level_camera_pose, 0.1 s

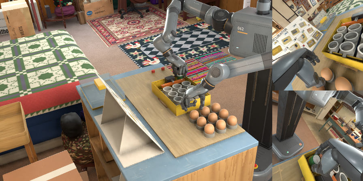R 176 842 1540, 0 100 0, 82 0 -58, 16, tips 17 24 123, 25 68 125, 6 45 64, -14 42 57. L 198 831 1202, -1 100 0, 99 1 -12, 53, tips 17 -12 124, 27 -81 125, 6 -81 125, -13 -41 67. Base. Camera 1704, -4 51 86, 100 9 0
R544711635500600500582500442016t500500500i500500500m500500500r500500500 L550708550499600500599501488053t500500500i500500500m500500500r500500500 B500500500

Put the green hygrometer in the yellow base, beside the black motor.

R544711635500600500582500442001t501506499i499494499r500499500 L550709551499600500599501488053
